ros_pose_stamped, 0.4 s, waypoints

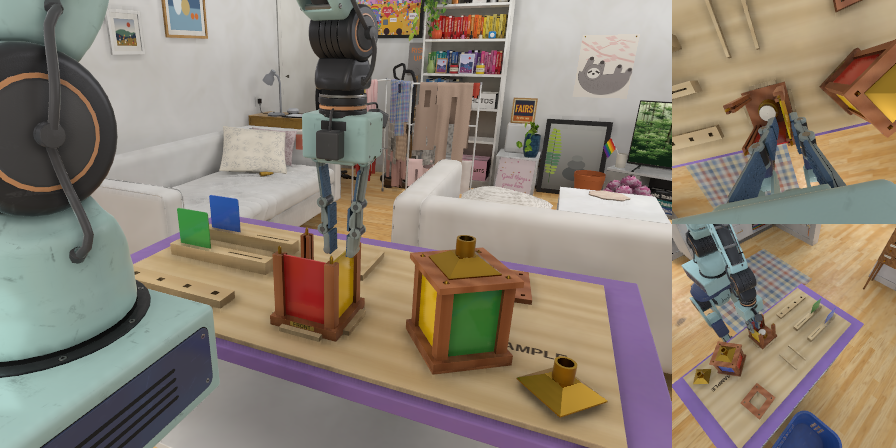R 421 -72 146, 0 0 -100, 1 -100 0, 23. Base. Camera -166 -337 406, 85 40 -34, 42 -91 0
pose: {position: {x: 0.4214, y: -0.0724, z: 0.1465}, orientation: {x: -1.000, y: -0.007, z: 0.000, w: 0.002}}
gripper: {position: 0.0226}
base: {forward: 0.0000, left: 0.0000, turn_left: 0.000}

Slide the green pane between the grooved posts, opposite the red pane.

pose: {position: {x: 0.4381, y: -0.0073, z: 0.1851}, orientation: {x: -0.990, y: -0.141, z: 0.000, w: 0.002}}
gripper: {position: 0.0280}
base: {forward: -0.0001, left: 0.0000, turn_left: 0.000}
